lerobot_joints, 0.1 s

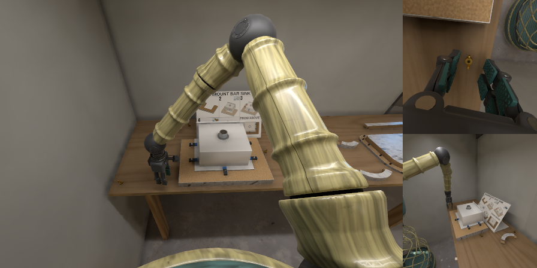R joints 116 12 36 109 -73 -39 14, 654 -11 901, 0 1 -100, -88 47 0, 44. Torso joints 752. Base. Head -19 41. Camera 130 -28 1609, 71 -24 -66, -32 -95 0
{"j1.pos": 116.0, "j2.pos": 11.6, "j3.pos": 36.0, "j4.pos": 108.9, "j5.pos": -72.8, "j6.pos": -38.5, "j7.pos": 14.4, "grip.pos": 39, "t1.pos": 752.3, "forward.pos": 0.0, "left.pos": 0.0, "turn_left.pos": 0.0, "pan.pos": -18.9, "tilt.pos": 41.2}

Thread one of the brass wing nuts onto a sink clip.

{"j1.pos": 115.4, "j2.pos": 11.6, "j3.pos": 36.6, "j4.pos": 108.7, "j5.pos": -73.4, "j6.pos": -39.5, "j7.pos": 10.0, "grip.pos": 39, "t1.pos": 752.8, "forward.pos": 0.0, "left.pos": 0.0, "turn_left.pos": 0.0, "pan.pos": -18.8, "tilt.pos": 41.3}
